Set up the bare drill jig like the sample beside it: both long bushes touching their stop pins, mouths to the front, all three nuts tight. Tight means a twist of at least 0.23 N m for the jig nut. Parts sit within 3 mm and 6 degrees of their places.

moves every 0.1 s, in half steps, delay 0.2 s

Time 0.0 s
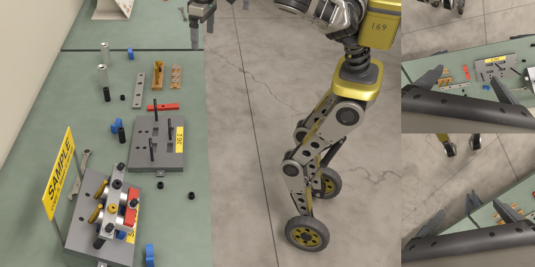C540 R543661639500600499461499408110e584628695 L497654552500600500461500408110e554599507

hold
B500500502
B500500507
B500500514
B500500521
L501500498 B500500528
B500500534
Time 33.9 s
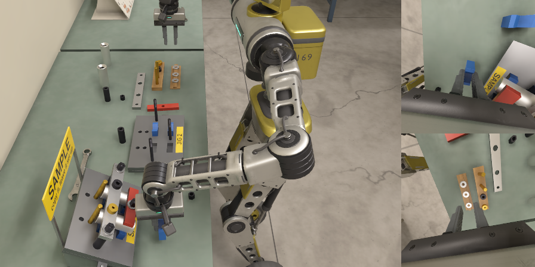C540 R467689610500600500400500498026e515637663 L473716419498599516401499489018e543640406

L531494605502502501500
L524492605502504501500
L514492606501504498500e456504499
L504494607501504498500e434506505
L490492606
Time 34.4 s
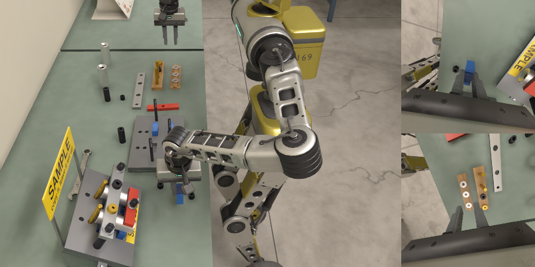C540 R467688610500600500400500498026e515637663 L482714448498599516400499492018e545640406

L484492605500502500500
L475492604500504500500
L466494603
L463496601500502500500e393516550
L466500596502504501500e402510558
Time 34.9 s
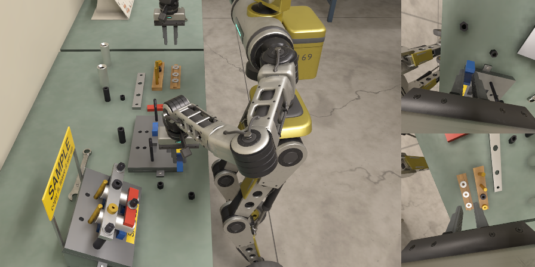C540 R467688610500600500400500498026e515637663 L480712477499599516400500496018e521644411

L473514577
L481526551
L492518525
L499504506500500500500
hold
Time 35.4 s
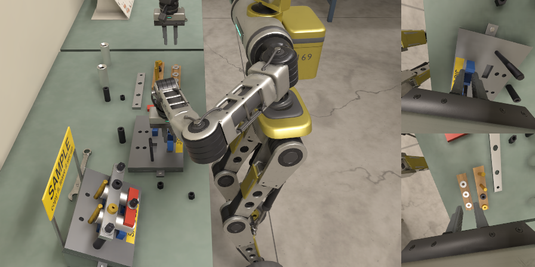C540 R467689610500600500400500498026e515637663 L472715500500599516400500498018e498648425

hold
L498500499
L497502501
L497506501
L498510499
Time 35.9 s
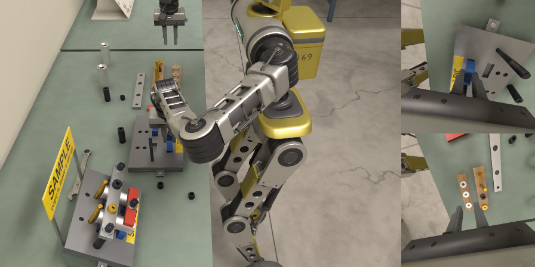C540 R467689610500600500400500498026e515637663 L471716501499599516400500498018e497649426

L500510500
L500510500
L500510500
L500510500
L500510500
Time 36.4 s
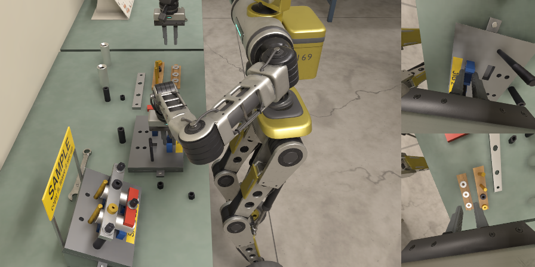C540 R467689610500600500400500498026e515637663 L471719501500599516400500498018e497650426

L500510500
hold
hold
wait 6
L500500500500500500514
L500500500500500500508
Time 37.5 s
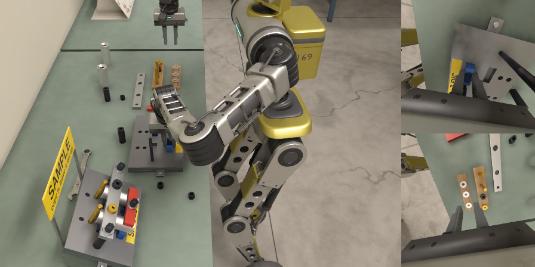C540 R467689610500600500400500498026e515637663 L471721501500599516400500498018e497652426

hold
hold
hold
hold
L502468497
L504442486500494500512
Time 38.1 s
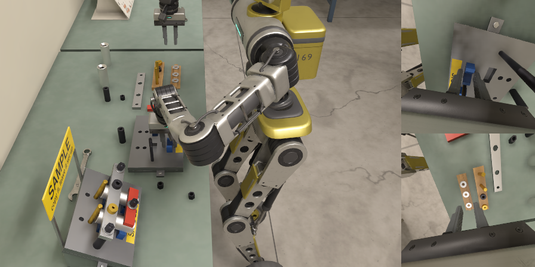C540 R467689610500600500400500498026e515637663 L471721501500599516400500498026e497652426

L513450452501476498500
L521472417502460497500
L524486400502452497500
L524492398500450496500
L524494398500450496500
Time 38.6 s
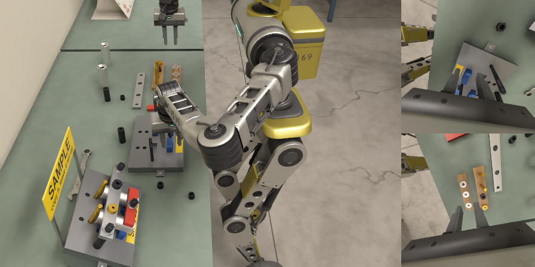C540 R467689610500600500400500498026e515637663 L474711488497598517403501476038e507646418

L522494397502450497500
L518494396502450497500
L510494394501450498500
L501494396501450498500
L495494395502452497500
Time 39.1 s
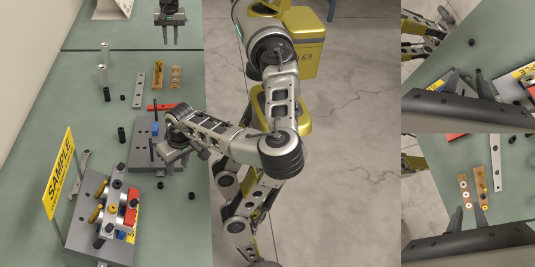C540 R467688610500600500400500498026e515637663 L480709459492598516425505433038e537641407

L486494394502452497500
L481494395501452498500
L474494399501454498500
L467494399503456499500
L462494400502456501500
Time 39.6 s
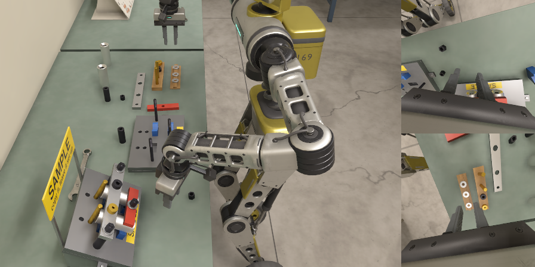C540 R467689610500600500400500498026e515637663 L477707430487598513464508407038e552637406

L461494402502456501500
L459494401502456501500
L459496401502456501500
Re500502500 L459506405502458501500e451504501
L462520412500462500500
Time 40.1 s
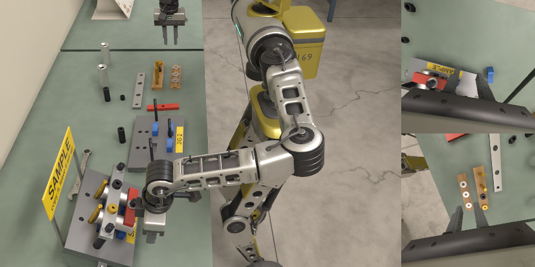C540 R467689610500600500400500498026e515637663 L466705402482598510506511401038e547638406

L471536436500472500500
L486550466500484500500
L495534485
L499512497
hold
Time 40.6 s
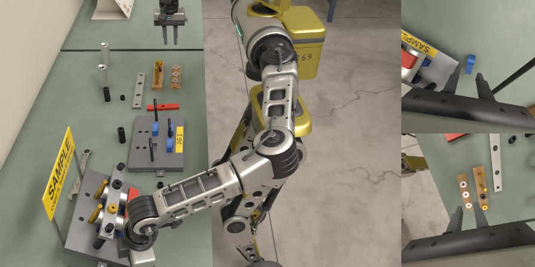C540 R467689610500600500400500498026e515637663 L458714385480598506532513406038e534641407

hold
L500522500
L500540500
L499544502
L500536500
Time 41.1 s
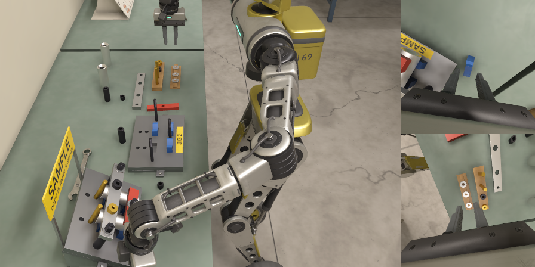C540 R467689610500600500400500498026e515637663 L458717385480598506531512406038e533642407

L500520500
hold
hold
L500500500500500500462
L500500500
hold
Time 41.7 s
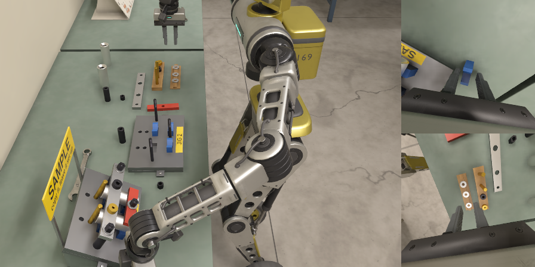C540 R467689610500600500400500498026e515637663 L458724385480598506531512406038e531644408

hold
hold
hold
L502468501
L507440509500502500500
L522434537499514502500
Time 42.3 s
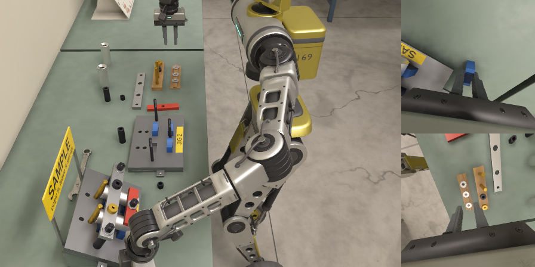C540 R467689610500600500400500498026e515637663 L458723385480598506531512406018e531644408

L539446567498528499500
L550462584498536499500
L554474588498538499500
L555480591498538499500
L555480591498538499500
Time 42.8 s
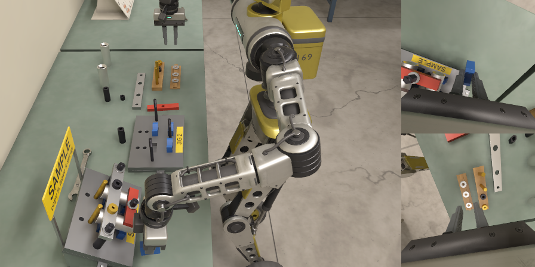C540 R467689610500600500400500498026e515637663 L468709400481598508510510401018e545639406

L554480593500540500500
L551480594500540500500
L545480597498542499500
L538480600498544499500
L528478601498546499500
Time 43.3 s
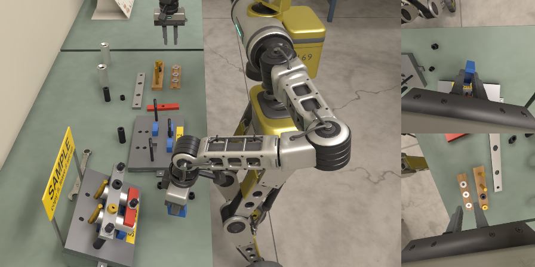C540 R467688610500600500400500498026e515637663 L482703425485598512474508404018e560635407

L516476603499546502500
L503476604499548502500
L490476603499548502500
L473476600499548502500
L461476596499546502500e378508502
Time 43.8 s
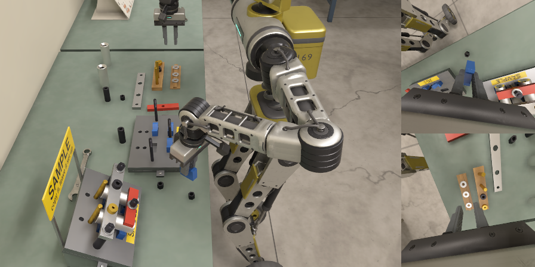C540 R467688610500600500400500498026e515637663 L487697453490598515435505425018e555636407

L453478591499544502500
L444478586499544502500
L440478585499544502500
L436478583500542504500
L437484581500540504500e396492557
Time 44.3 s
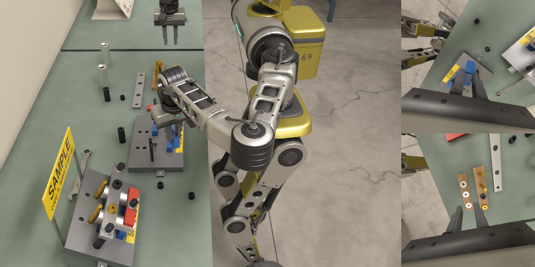C540 R467689610500600500400500498026e515637663 L475691479496599516408503460018e522638410

Re500500500 L441498579501540503500
L451532566501534503500
L465570547501524503500
L482594522502512501500
L494598506
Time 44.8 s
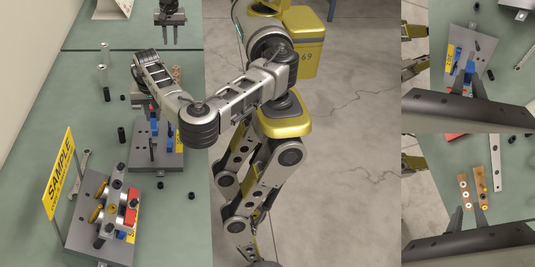C540 R467689610500600500400500498026e515637663 L460694500500599516400501495018e495638426

L500588500
L501566498
L501536498
hold
hold
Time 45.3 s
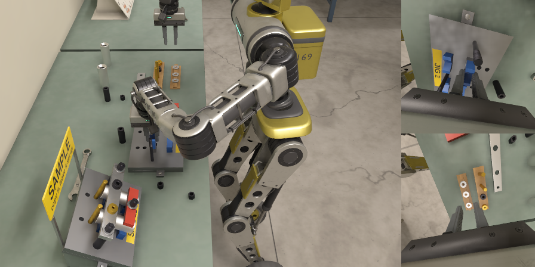C540 R467689610500600500400500498026e515637663 L458716501500599517400501498018e493650430

hold
L501500498
L501504498
L500508500
L500510500
L502510501
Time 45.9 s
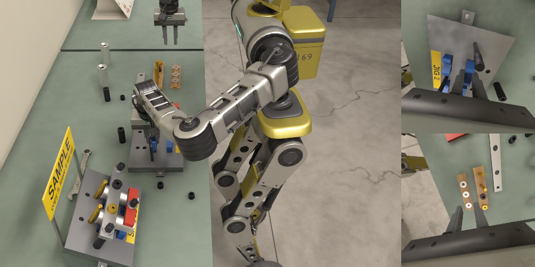C540 R467689610500600500400500498026e515637663 L458717501500599517400500498018e493651430

L500510500
L500510500
L500510500
L500510500499500502500
L500510500
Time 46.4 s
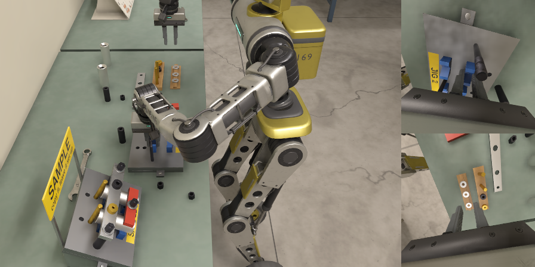C540 R467689610500600500400500498026e515637663 L458720501500599517400500498018e493653430

L500508500
hold
L500500500
hold
hold
hold
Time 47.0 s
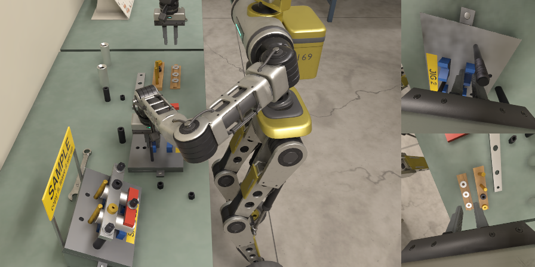C540 R467689610500600500400500498026e515637663 L458722501499599517400500498018e493653430

hold
hold
L500500500500500500515
L500500500500500500508
hold
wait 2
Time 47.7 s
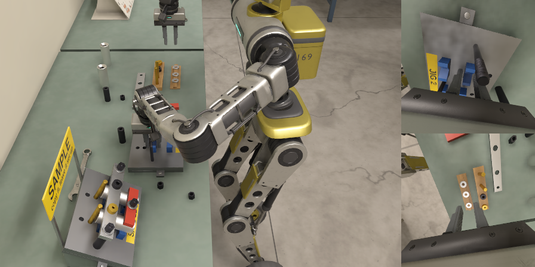C540 R467689610500600500400500498026e515637663 L458722501499599517400500498026e493653430

hold
R480510495500500500508 L500468500
R458524489 L500434500
R445536483 L500412500
R443542482 L503404495
R457542486 L514408476
R475536492 L527422455498500499500
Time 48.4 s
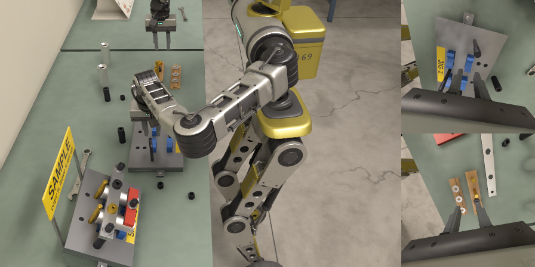C540 R457694607500600500400500498034e507640661 L458706501499599517400499498026e493648429

R490522497 L540448433496500500500e553464455
L547474417494500499500
L552490410494500499500
L554496409494500499500
L554498409494500499500
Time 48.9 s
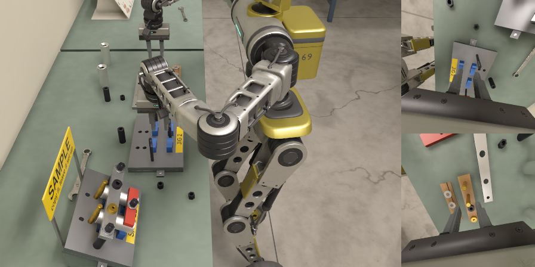C540 R452701606500600500400500498034e501644658 L468691484499599513400499498026e505639418

L552498410494500499500
L552498410
L553496408494500499500
L554496409494500499500
L553498411494500499500
